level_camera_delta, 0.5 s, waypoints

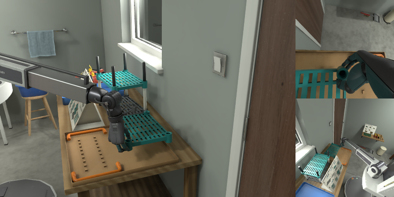R -105 634 1082, 29 79 53, -17 59 -79, 39, tips 16 20 122, 24 74 123, 6 74 123, -8 29 64, -17 31 57. Base. Camera 738, -1 36 93, 100 2 0

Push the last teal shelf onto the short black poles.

R496315526508497501485t503519495i499491499m500490498r500500499l501500501
